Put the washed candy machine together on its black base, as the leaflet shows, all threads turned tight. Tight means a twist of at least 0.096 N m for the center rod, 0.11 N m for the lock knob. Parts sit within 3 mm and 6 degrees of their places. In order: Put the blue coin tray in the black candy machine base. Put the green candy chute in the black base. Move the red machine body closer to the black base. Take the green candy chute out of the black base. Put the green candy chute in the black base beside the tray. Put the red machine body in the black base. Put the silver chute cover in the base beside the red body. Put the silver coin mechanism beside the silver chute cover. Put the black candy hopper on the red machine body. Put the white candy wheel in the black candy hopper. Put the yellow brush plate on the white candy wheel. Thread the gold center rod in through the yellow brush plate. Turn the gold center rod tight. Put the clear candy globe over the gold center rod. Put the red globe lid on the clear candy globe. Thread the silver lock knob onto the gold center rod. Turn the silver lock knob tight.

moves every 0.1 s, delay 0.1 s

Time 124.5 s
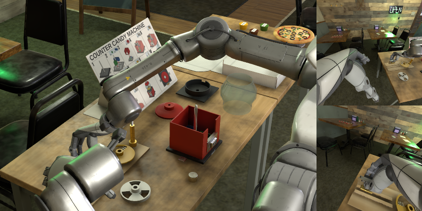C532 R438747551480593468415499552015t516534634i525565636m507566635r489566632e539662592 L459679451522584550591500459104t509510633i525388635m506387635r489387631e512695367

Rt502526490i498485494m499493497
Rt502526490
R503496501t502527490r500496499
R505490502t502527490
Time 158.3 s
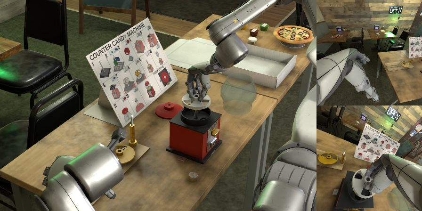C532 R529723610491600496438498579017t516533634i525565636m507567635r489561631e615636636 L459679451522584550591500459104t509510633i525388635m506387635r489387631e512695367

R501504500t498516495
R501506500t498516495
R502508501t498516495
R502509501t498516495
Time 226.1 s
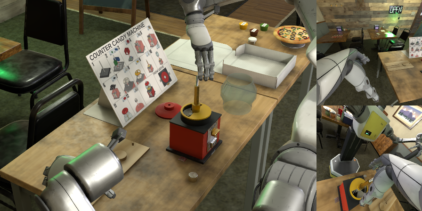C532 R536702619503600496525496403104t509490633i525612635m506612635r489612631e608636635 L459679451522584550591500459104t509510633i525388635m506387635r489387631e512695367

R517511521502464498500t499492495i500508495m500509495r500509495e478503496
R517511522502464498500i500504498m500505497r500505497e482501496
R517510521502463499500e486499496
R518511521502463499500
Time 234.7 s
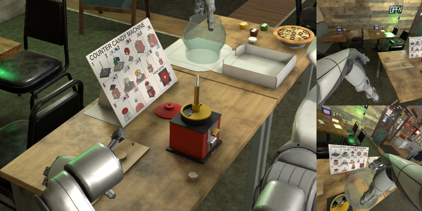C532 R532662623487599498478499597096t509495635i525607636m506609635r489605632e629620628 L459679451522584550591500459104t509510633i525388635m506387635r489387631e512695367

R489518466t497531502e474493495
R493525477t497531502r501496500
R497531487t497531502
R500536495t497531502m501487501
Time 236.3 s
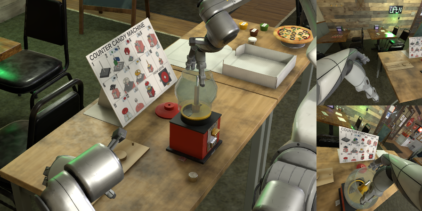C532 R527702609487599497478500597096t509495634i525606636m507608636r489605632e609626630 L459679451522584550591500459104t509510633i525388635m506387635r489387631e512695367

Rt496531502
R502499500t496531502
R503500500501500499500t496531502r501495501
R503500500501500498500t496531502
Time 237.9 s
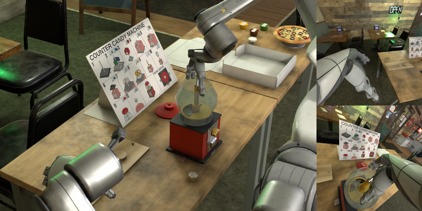C532 R528711609489599498478500597096t509495634i525606636m507608636r489605631e605629631 L459679451522584550591500459104t509510633i525388635m506387635r489387631e512695367

R501502500t496530502
Rt496530502
Rt496530502
Rt496530502r501496500
Rt496530502
Rt497515502i499493501m500494500r500498500
Rt500499500i500499500m500499500r500500501
R502499500i500501500m500501500
Rr500501500
R502498500t500501500i500501500m500501500r500501500
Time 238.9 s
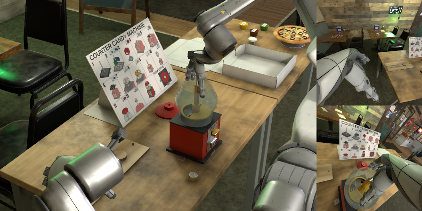C532 R528712609489599498478500597101t509492634i525608636m507610635r489606632e605630631 L459679451522584550591500459104t509510633i525388635m506387635r489387631e512695367

Ri500501500m500501500r500502500
R501498501t500496498i500505498m500506499r500505500
R501498501t499490495i499508496m500509497r500511496
R502494500t499490495i500510496m500507497r500510496
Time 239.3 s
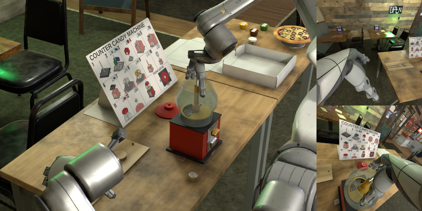C532 R527712609489599498478500597104t509489632i525610635m507615634r489612631e605629631 L459679451522584550591500459104t509510633i525388635m506387635r489387631e512695367

R502489500t499495498e502493496
R502481500i500508496
R501471500
R501470500r499501500
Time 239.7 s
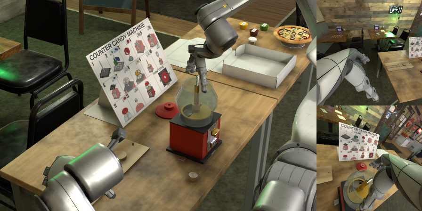C532 R528706609489599498478499597104t508484630i525617633m507618632r489618628e607627630 L459679451522584550591500459104t509510633i525388635m506387635r489387631e512695367

R502478501
R502488501
R501495500
hold
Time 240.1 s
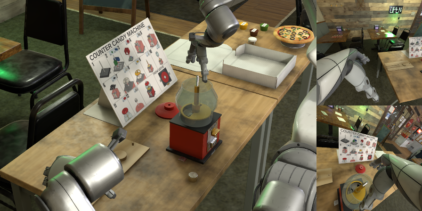C532 R528698609489599498478500597104t508484630i524616633m507619632r488619628e610624629 L459679451522584550591500459104t509510633i525388635m506387635r489387631e512695367

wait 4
R502500501
hold
hold
hold
R500496505500499500500t501505502i500493502m500496502r500496502
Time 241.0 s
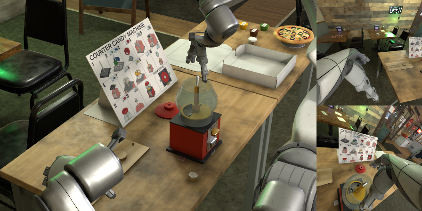C532 R528698609489599498478500597104t508484630i524616633m507619632r488619628e610624629 L459679451522584550591500459104t509510633i525388635m506387635r489387631e512695367

R498493511500498500500t501508504i500489502m500492503r500492503
R496491520500495500500t501510503i501488501m500490502r500489503
R493490529500492500500t501510502i501492499m500489501r500489501
R490491538500491500500t502510500i500493499m500489500r500490500
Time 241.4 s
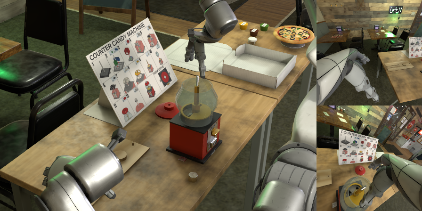C532 R526696614490599498474500597101t509491633i524604636m507611635r488612631e613625630 L459679451522584550591500459104t509510633i525388635m506387635r489387631e512695367

R488494544500489500500t501504500i500492500m500489500r500490500
R487500547500488501500i500490500m500489500r500490500e512512507
R487505547501488501500t500502500i500494500m500489500r500489500e508512507
R488512545501489501500t501506500i500495500m500495500r500495500e503516508
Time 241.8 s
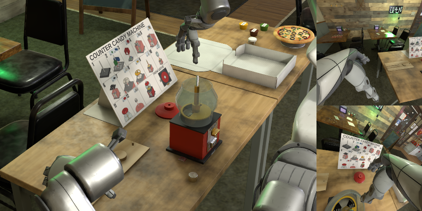C532 R520694631491599495459501591081t510499634i525594635m507597635r488599631e619630633 L459679451522584550591500459104t509510633i525388635m506387635r489387631e512695367

R488519543500489502500t502510500i500497500m500495500r500495500e500518508
R489528540500490502500t502511500r500496500
R490534536501491501500t500504500i500497500m500498500
R491540531501492501500t500512500i499492500m500495500
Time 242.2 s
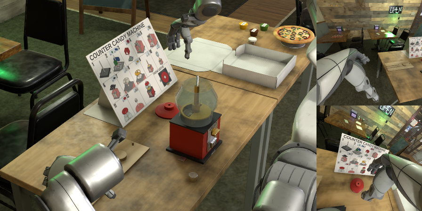C532 R514702650492599494444501583065t512508634i525589635m507590635r488591631e620637637 L459679451522584550591500459104t509510633i525388635m506387635r489387631e512696367

R492545527501493501500t500502500i500500501m500499500
R494549522500495502500t500505500i500499500m500499500
R495551518500496502500t500498500i500504500m500502500
R497553514501497501500e485524505
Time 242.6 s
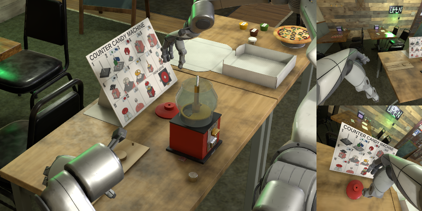C532 R510720661493599493436501577056t513514634i525586636m507587635r488589631e615647640 L459679451522584550591500459104t509510633i525388635m506387635r489387631e512695367

R498553510501497501500e483523504
R499549507500498501500
R499543505500499501500
R500532502
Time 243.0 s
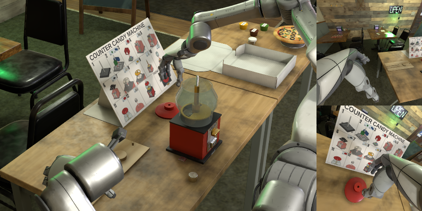C532 R509742667493599493433500574059t513514634i524588635m507589635r488589631e609657642 L459679451522584550591500459104t509510633i525388635m506387635r489387631e512695367

R500519501
R500509500
hold
hold
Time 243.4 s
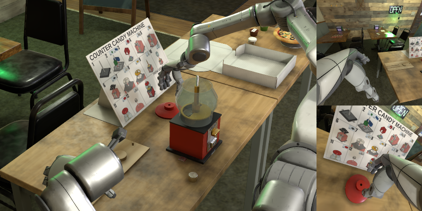C532 R508752667492599493432500574059t513514634i524588635m507589635r488589631e607662642 L459679451522584550591500459104t509510633i525388635m506387635r489387631e512695367

R502499500500499500500
hold
hold
hold
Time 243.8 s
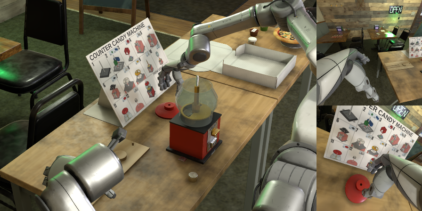C532 R508752668492599493432500573059t513514634i524588635m507589635r488589631e607662642 L459679451522584550591500459104t509510633i525388635m506387635r489387631e512695367

hold
R500499499
R500499498
hold
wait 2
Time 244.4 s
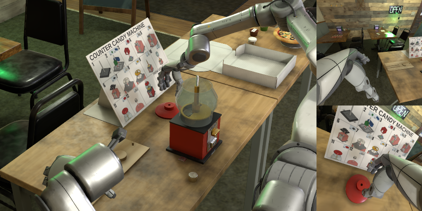C532 R508752667492599493432500573059t513514634i524588635m507589635r488589631e607662642 L459679451522584550591500459104t509510633i525388635m506387635r489387631e512695367

R501502500
R501507500
R501514500
R501519500
R501522500
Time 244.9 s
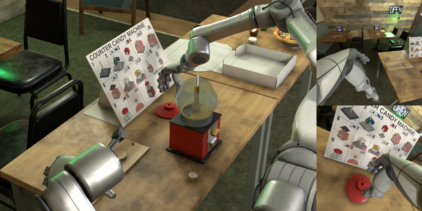C532 R508756667492599493432500573059t513514634i524588635m507589635r488589631e606664642 L459679451522584550591500459104t509510633i525388635m506387635r489387631e512695367

R501523500
R502520500
R502516499
R501510499
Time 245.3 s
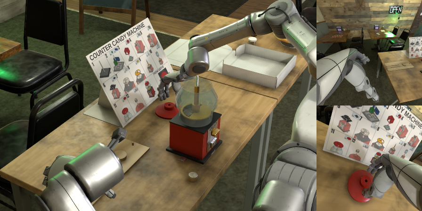C532 R508765667492599493432500573059t513514634i524588635m507589635r488589631e603669642 L459679451522584550591500459104t509510633i525388635m506387635r489387631e512695367

R501505500
hold
R501500500
hold
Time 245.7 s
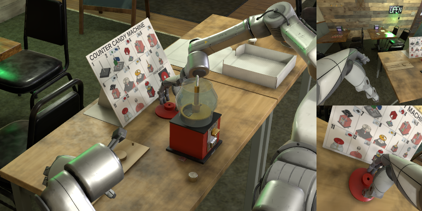C532 R508769667492599493432500573059t513514634i524588635m507589635r488589631e602671642 L459679451522584550591500459104t509510633i525388635m506387635r489387631e512695367

hold
Rt500502500i500498500m500499500r500498500
Rt501506500i500495500m500495500r500495500
Rt501509500i500492500m500492500r500492500
Rt502511500i500490500m500489500r500490500
Rt502510500i500489500m500489500r500489500
Rt500501500i500498500m500499500r500494500
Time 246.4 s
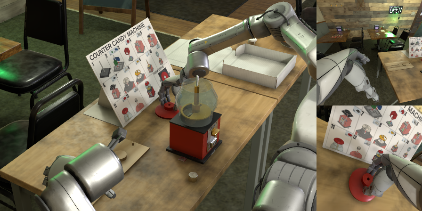C532 R508769667492599493432500573043t514522634i524580636m507581635r488581631e602671642 L459679451522584550591500459104t509510633i525388635m506387635r489387631e512695367

Rt500509498i500495499m500499499r500496500
Rt501520495i499490497m500496498
Rt502527492i499485496m500493498
R501497500t502524493
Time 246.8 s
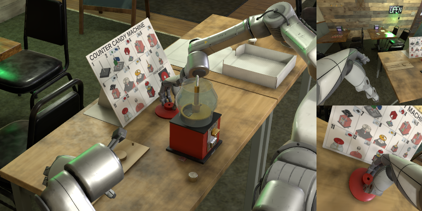C532 R508769667492599493432500573034t515527634i525576635m507578635r488574631e602671642 L459679451522584550591500459104t509510633i525388635m506387635r489387631e512695367

R501493499t502525492i499483495m500490498r500497500
R501487499t502524493
R501480500t502525492i498482495
R501472500t502525492e504484499
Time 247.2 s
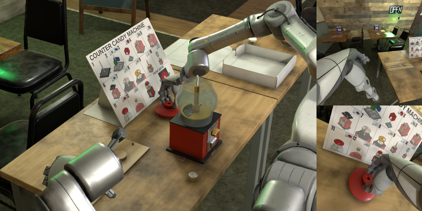C532 R508766667492599493432500573032t515528634i526575635m507577635r489571631e603670642 L459679451522584550591500459104t509510633i525388635m506387635r489387631e512695367

R501469499t502525492i497484496
R501474499t502524492
R501482499t502524493
R501492500t502523493i498484496m499491497
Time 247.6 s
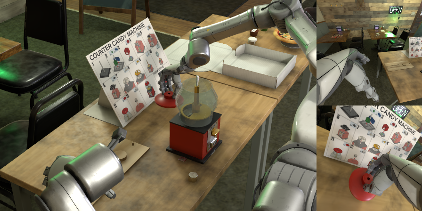C532 R508755667492599493432500573032t515528634i525575635m507577635r489571631e606663642 L459679451522584550591500459104t509510633i525388635m506387635r489387631e512696367

Rt501522493i499485496
R501499500t501522493m500492497
Rt501521494m500492498
R501497499t501521494i498486496
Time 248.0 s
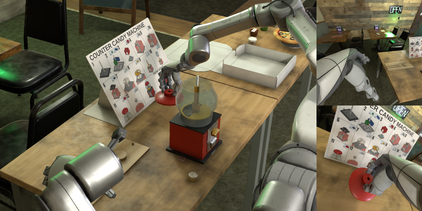C532 R508753667492599493432500573032t515528634i525575635m506576635r489571631e606662642 L459679451522584550591500459104t509510633i525388635m506387635r489387631e512696367

R501492499t501521494
R502486499t501520494
R502475498t501520495
R503465496t501520495
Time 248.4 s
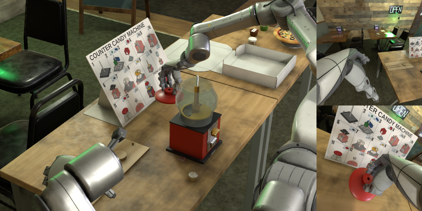C532 R508750667492599493432500573032t515528634i525575635m506576635r489571631e607661642 L459679451522584550591500459104t509510633i525388635m506387635r489387631e512696367

R503456494t501521494
R504451493t501521494m500493498
R504448490t501521494
R505448488t501521494e510477495
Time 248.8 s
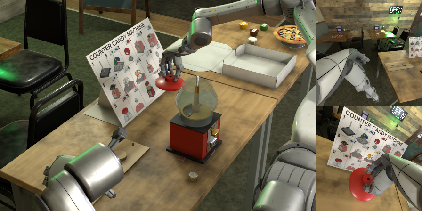C532 R509733665492599493432499573032t515527634i525575635m506576635r489571631e613653641 L459679451522584550591500459104t509510633i525388635m506387635r489387631e512696367

R506449485t501522494
R507450482t501522494
R509454478500500499500t501522494
R510456475t501522494
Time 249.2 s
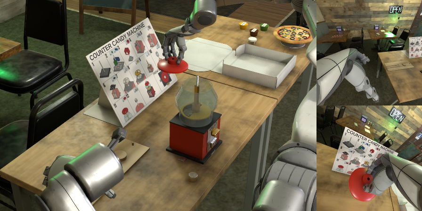C532 R511712659492599493432499573032t515527634i525575635m506576635r489571631e619644639 L459679451522584550591500459104t509510633i525388635m506387635r489387631e512695367

R511460471t501521494
R512464468t501521494
R513471465t501521494e509484493
R515477462500500499500t501521494
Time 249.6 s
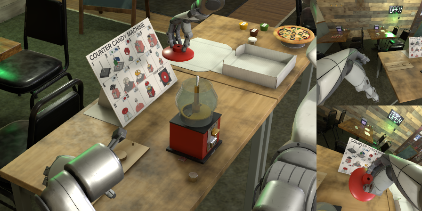C532 R516694647492599494432499573032t515527634i525575635m506576635r489571631e625637637 L459679451522584550591500459104t509510633i525388635m506387635r489387631e512695367

R516484459t501522494
R516490457t500522494m500493497
R515496457500500499500t500521494
R515499458t500521494
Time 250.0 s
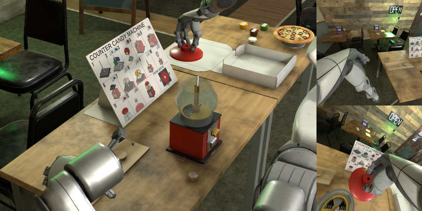C532 R522687630492600494432499574032t515527634i525575635m506576635r489571631e629632634 L459679451522584550591500459104t509510633i525388635m506387635r489387631e512695367

R514502462t500522494
R513505467500500499500t501523493m500492498e496492496
R510509476t501523493
R507512485t500523493
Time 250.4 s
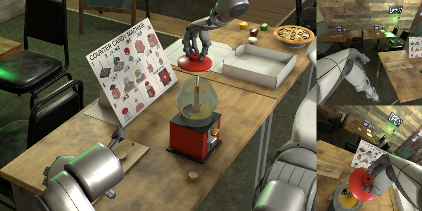C532 R528689612493600496432498574032t515527634i525575635m506576635r489571631e629628632 L459679451522584550591500459104t509510633i525388635m506387635r489387631e512695367

R504511493t500523493
R502509497t500523493
Rt500523493
Rt500522493
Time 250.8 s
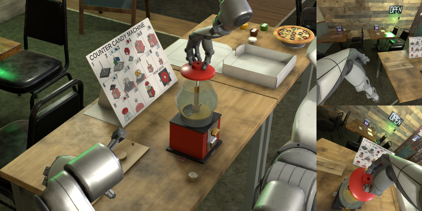C532 R529693609493600495432499574032t515527634i525575635m506576635r489571631e627629633 L459679451522584550591500459104t509510633i525388635m506387635r489387631e512695367

Rt500522493
Rt500522493
Rt500522493
Rt500523493i498486496
R502500501t500523493
Rt500523493
R502499501t500523493i499485496
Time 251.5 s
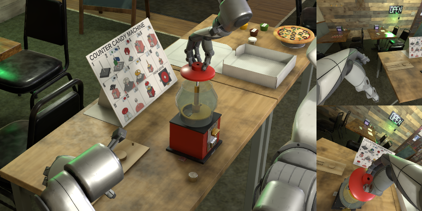C532 R529693609493600495432499574032t515527634i525575635m506576635r489571631e627629633 L459679451522584550591500459104t509510633i525388635m506387635r489387631e512695367

Rt500523493
Rt500523493
Rt500523493
Rt500523493
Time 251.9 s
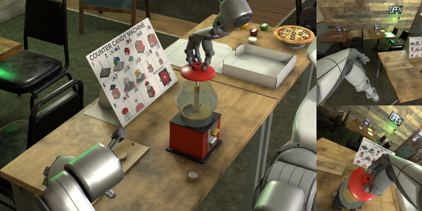C532 R530693610493600495432499574032t515527634i525575635m506576635r489571631e628629633 L459679451522584550591500459104t509510633i525388635m506387635r489387631e512695367

R501500500t500523493
R501501500t500523493
R501502501t500523493
R501503501t499523493
R501505500t499523493m501491497
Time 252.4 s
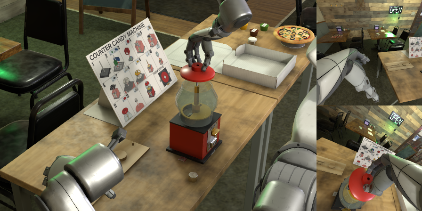C532 R529694610493600495432499574032t515527634i525575635m506576635r489571631e627629633 L459679451522584550591500459104t509510633i525388635m506387635r489387631e512695367

R502506500t499523493
R502507500t499523493
R502508500t499523493
R501509500t500523493m499492497
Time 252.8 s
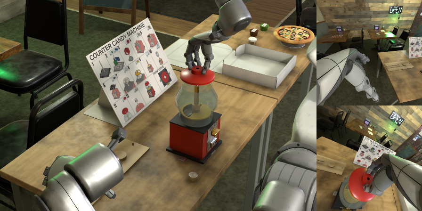C532 R529697610493600495432499574032t515527634i526575635m508576635r489571631e627630633 L459679451522584550591500459104t509510633i525388635m506387635r489387631e512695367

R501510500t500523493
R502512500t500523493
R502511501t500523493
R502508500t500523493m500491497
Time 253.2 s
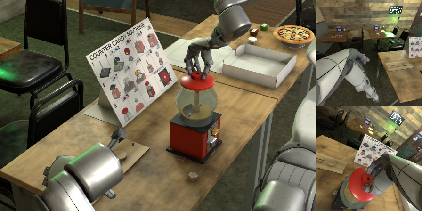C532 R529703610493600495432499574032t515527634i526575635m507576635r489571631e625631634 L459679451522584550591500459104t509510633i525388635m506387635r489387631e512695367

R501507500t500523493
R501507500t500523493
R501505500t500523493
R502503500t500523493
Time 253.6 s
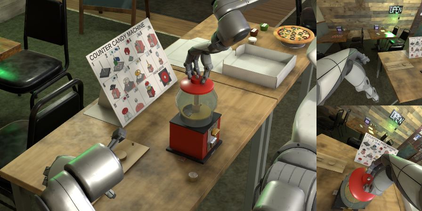C532 R529706610493600495432499574032t515527634i526575635m507576635r489571631e624633635 L459679451522584550591500459104t509510633i525388635m506387635r489387631e512695367

Rt500523493
Rt500523493
R501500501t500523493
Rt500523493
Rt500523493
Rt500512498i499493499m500496499
Rt500501500i500499500m500499500
R501499500t500499500i500501500m500501500r500501500
hold
R502498500t500500499i500501500m500501500r500502500
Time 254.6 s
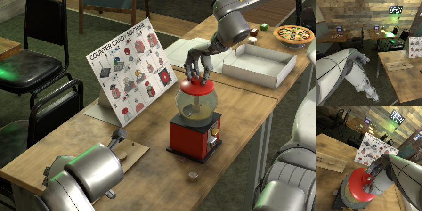C532 R529706610493600495432499574035t514525634i526576635m507577635r489571631e624633635 L459679451522584550591500459104t509510633i525388635m506387635r489387631e512695367

Rt500500499i500501500m500501500r500502500
R502498500t499496500i500505500m500505500r500506500
R501498500t498490500i499508500m500509500r500512500
R501496500i499509500r500512500
